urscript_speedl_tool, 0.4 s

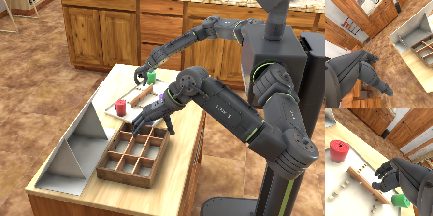R -97 936 1557, -1 100 0, -91 -1 42, 17, tips 12 25 104, 20 54 105, 5 54 106, -8 34 55, -18 33 50. L -15 617 771, 0 100 -1, 100 0 -9, 81, tips 13 10 103, 18 -89 104, 3 -90 105, -11 -90 102, -24 -88 86. Base. Camera 1809, 1 57 82, 100 -1 0

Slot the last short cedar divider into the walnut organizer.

speedl(in_tool([-0.026, 0.014, 0.051, 0.02, -0.02, 0.16]), a=5) # right
rq_move(202) # right
set_thumb([0.000, 0.000, 0.000]) # right
set_index([0.000, 0.000, 0.000]) # right
set_middle([0.000, 0.000, 0.000]) # right
set_ring([0.000, 0.000, 0.000]) # right
set_little([0.000, 0.000, 0.000]) # right
speedl(in_tool([0.001, 0.000, 0.000, 0.00, 0.00, 0.00]), a=5) # left
rq_move(0) # left
set_thumb([0.000, 0.000, 0.000]) # left
set_index([0.000, 0.000, 0.000]) # left
set_middle([0.000, 0.000, 0.000]) # left
set_ring([0.000, 0.000, 0.000]) # left
set_little([0.000, 0.000, 0.000]) # left
set_base([0.000, 0.000, 0.000])
